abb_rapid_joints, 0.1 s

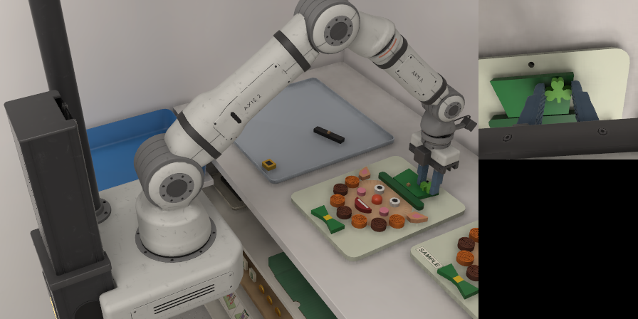R joints 7 47 88 0 45 -8, 663 -71 879, 1 0 -100, 3 -100 0, 32. Torso joints 521. Base. Camera -240 -937 1808, 35 73 -58, 89 -45 -3
MoveAbsJ [6.7,46.8,88.3,0.2,44.6,-8.5], vmax, fine, tool0;
g_MoveTo 32.1;
Set_torso [520.6];
Set_base [0.0,0.0,0.0];

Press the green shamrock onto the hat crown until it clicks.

MoveAbsJ [6.7,46.9,88.1,0.0,45.0,-8.3], vmax, fine, tool0;
g_MoveTo 0.0;
Set_base [-0.1,0.0,0.0];
